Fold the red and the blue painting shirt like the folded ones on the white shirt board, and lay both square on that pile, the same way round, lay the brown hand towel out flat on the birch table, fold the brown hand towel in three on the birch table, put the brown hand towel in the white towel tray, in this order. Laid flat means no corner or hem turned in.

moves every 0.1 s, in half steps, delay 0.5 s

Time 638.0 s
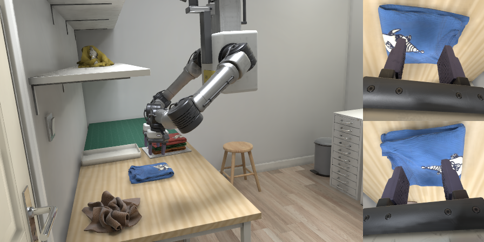C512 R455613618487599496595514526051e463569702 L464613585486599496405486473050e501553512

R536530505500500502500 L537532510
R532534505 L533534509
R530536505 L529536509498500502500
R525540507 L525538508
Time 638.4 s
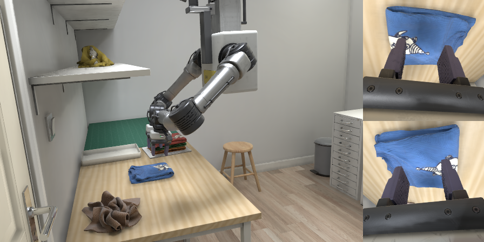C512 R459615618486599496595515526051e465571702 L468615586486599496405486474050e502555512

R521542508 L521542508
R518544506 L516546504
R512546503 L512546503
R504544500 L506542501
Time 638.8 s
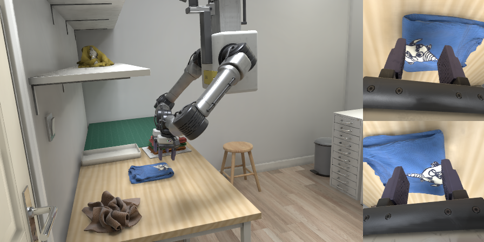C512 R467622619485599496595516527051e468574703 L476622588485599496405485474050e506560513

R500538500500500502500 L502538500
R500530500 L498530500e501506506
R500522498 L498522500e499502506
R500512500 L500512500
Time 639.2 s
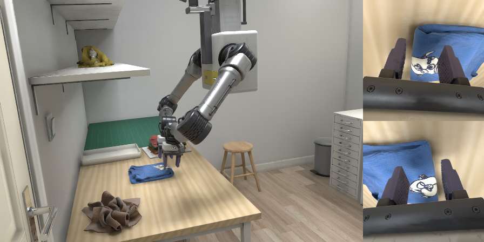C512 R471632621485599496595516526051e472578704 L480632589485599495405484474050e509565515

hold
hold
hold
hold
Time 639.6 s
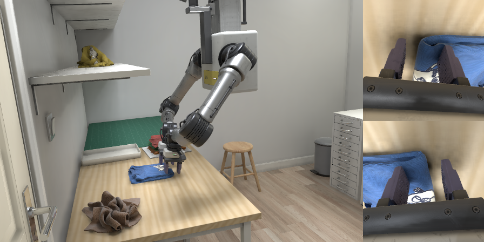C512 R472639621484599496595516526051e475580703 L480639590485599496405484475050e510568517

R498502500 L500502500
R498504500
R498506500 L498504500
R500508500
R500508500 L500502500
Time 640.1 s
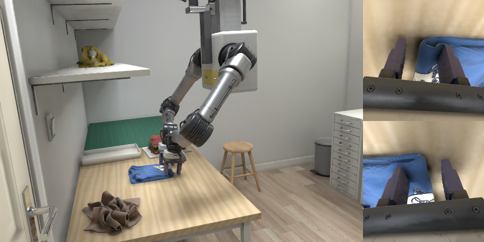C512 R472640621484599496595516526051e475580703 L480640589485599496405484475050e511569518

R500506500500500500494 L500502500500500500494
R498504500500500502500 L498504500500500502500
R494502497500500504488 L496504500500500504489
R494500497497500506500 L494502497499500506500
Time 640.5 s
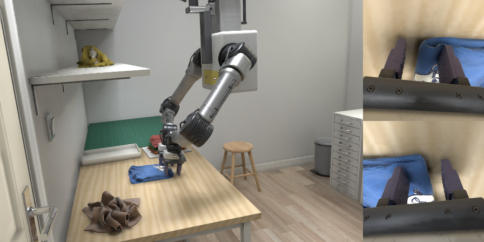C512 R471641621484599496595516526051e476580703 L480641589485599495405484475050e511569518

R492500497497500506482 L494500497497500506484
R494500499499500506500 L494498497497500506500
R496500500499500506493 L494500499499500506494
R496502498497500506500 L496502500499500506500
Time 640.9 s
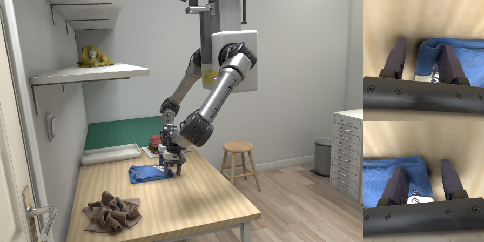C512 R471642621483598496595517526051e476580703 L480642589484599495405483475050e511569518

R494504497497500506494 L494500497497500506493
R494502499499500506500 L494500499497500506500
R494502499499500506494 L494502499499500506495
R494502499497500506500 L494502497499500506500
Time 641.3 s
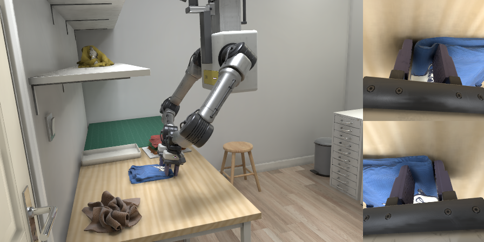C512 R469642620479598494594522526029e476580703 L478641589479598494406478475030e511569518

R494502499498502504493 L494502497497500506494
R492502499499502506500 L492500497497500506500
R492504499499500506494 L492502497497498506495
R494504499499500506500 L494502497497498506500
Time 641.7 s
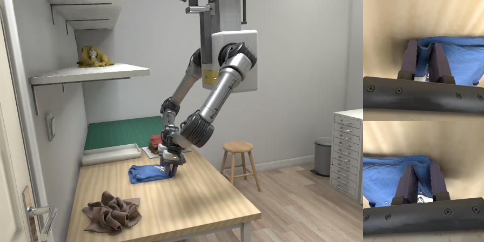C512 R468642620474596493593527526018e476581703 L477642589475596493407474475017e511569518

R494504501499500506500 L496502498497500506495
R494504501499500506500 L496502498499500506495
R494502501499500506500 L494504497500500504500
R496504502 L496504498498500502500
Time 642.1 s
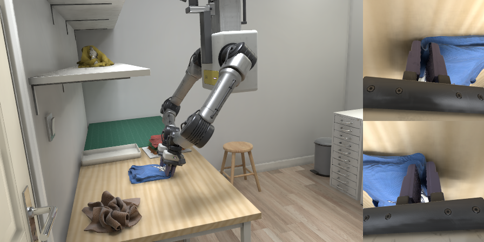C512 R467642619470595492592531525010e477581703 L476641588470595492408469475010e511570518

L498502498498500502500
hold
L500506498
R498506502
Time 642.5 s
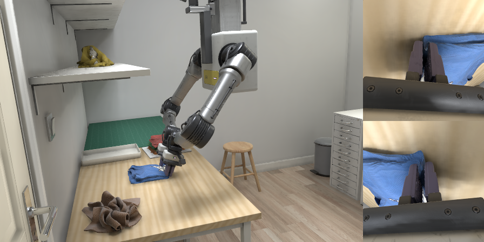C512 R466642619466593491590536525008e477581703 L475641588466594491410465475008e512570518

L500504498
hold
hold
R498494502 L500494498
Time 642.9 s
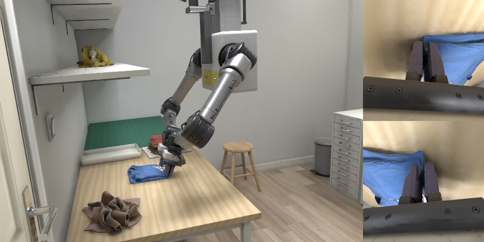C512 R466642619465593490590536525008e477581703 L474641588465593491410464476008e512570519

R496482502500500502500 L498482496500500502500
R494468501500500504500 L496470496498500504500
R496456500500502504500 L496460498498498504500
R494448497498502504500 L494450499500498504500
R490444497498500504500 L492446497500500504500
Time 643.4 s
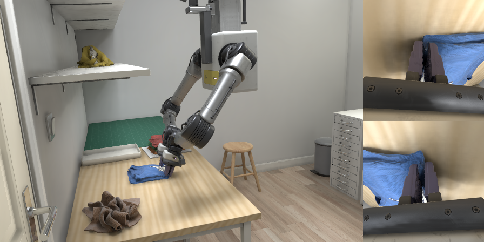C512 R466642619465593490590536525008e477581703 L474641588465593490410464476008e512570519

R488444497 L488446495
R484446496 L482446494
R478446496 L478446494e479472490
R478446496 L478444494e477470492
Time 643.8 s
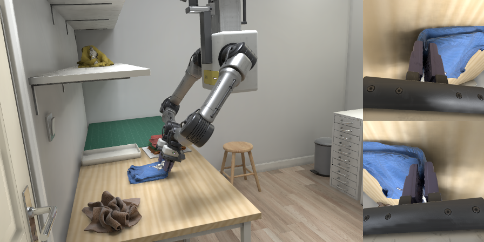C512 R465634619463592490589539524008e476580704 L474634588463592489411461475007e511569517

R478444494 L480444494e481470492
R482444494 L482444494
R484444496502500498500 L484444494500500496500
R488444497503500494500 L486444497501500494500
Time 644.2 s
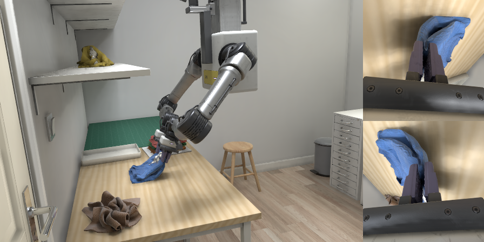C512 R462622618462592489588540524008e472577705 L471622587461592490412460476007e509564514

R488442497503500494500 L488444497501500494500
R492444497503500494500 L492444497503500494500
R498446500501500492500e477478490 L500444500503500492500
R506446501501500492500e477476490 L506446501501500492500
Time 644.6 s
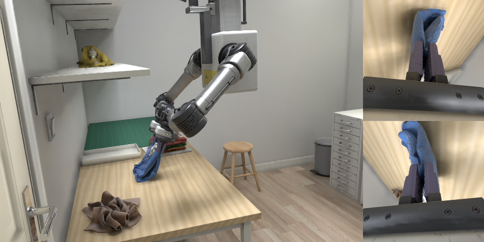C512 R458609617462592489589540524008e467573704 L467609586462592490411460476007e505557512

R514452505503500492500e475474490 L514452505501500492500
R522460506503500492500e473468491 L520460506503500492500
R522470506503500494500e477472494 L522470506503500492500
R518478506503500494500e484478496 L518478504
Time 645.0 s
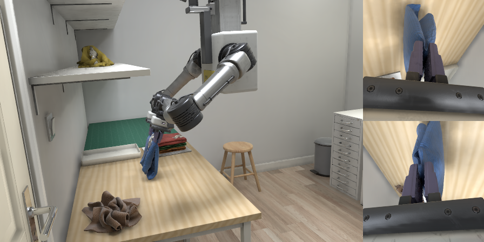C512 R456596617466594491590535525008e462569701 L465596585466594491410465475007e501551510

R510488503e492488497 L510490503
hold
L500500500500500498500
hold
